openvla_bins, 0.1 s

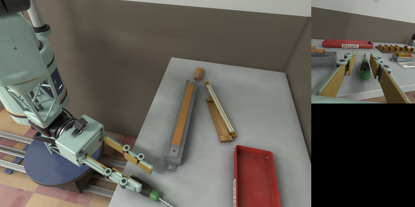R -45 196 588, 86 43 -27, -50 62 -61, 47. Camera 600, -1 -73 -68

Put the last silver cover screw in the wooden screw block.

134 120 130 138 123 132 67
